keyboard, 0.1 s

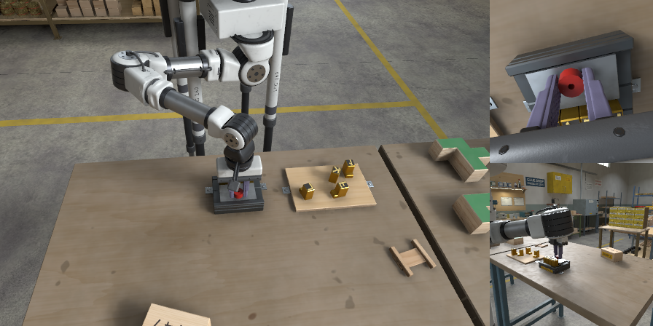R 4 702 530, 0 100 0, -99 0 -10, 25. Base. Camera 1623, 2 74 67, 100 -3 0

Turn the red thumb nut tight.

> e12 x25
